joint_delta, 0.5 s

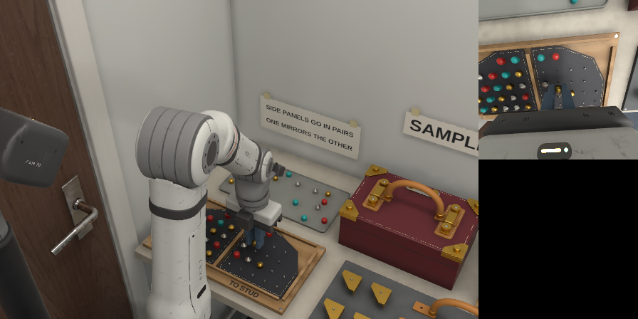R joints -10 7 132 0 41 12, 410 62 856, 0 0 -100, -4 -100 0, 13. Torso joints 373. Camera -344 -394 1849, 64 41 -65, 50 -86 -5

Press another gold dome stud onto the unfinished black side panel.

R500541517500442500487
